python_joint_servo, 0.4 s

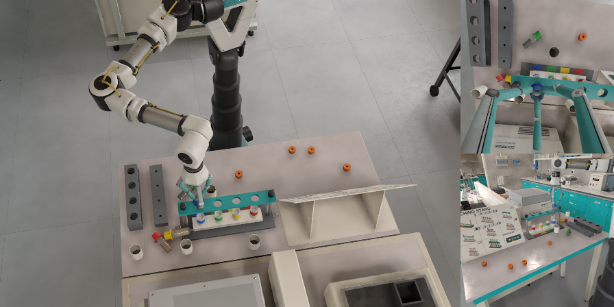R joints 73 62 -71 102 83 -94 -11, 569 -383 214, 2 2 -100, 64 77 3, 22, tips 0 -18 199, 15 8 199, -15 9 199. Torso joints 490. Base. Camera 1296 -630 1624, -50 25 -83, 44 90 1
arm.servo_j([1.281, 1.082, -1.248, 1.787, 1.450, -1.636, -0.195])
arm.gripper.move(0.022)
arm.move_thumb(0.000, -0.018, 0.199)
arm.move_index(0.015, 0.008, 0.199)
arm.move_middle(-0.015, 0.009, 0.199)
torso.move(0.490)
base.move(0.000, 0.000, 0.000)

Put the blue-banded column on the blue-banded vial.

arm.servo_j([1.258, 1.083, -1.291, 1.781, 1.426, -1.574, -0.197])
arm.gripper.move(0.007)
arm.move_thumb(0.000, -0.007, 0.196)
arm.move_index(0.000, -0.002, 0.193)
arm.move_middle(-0.001, 0.001, 0.194)
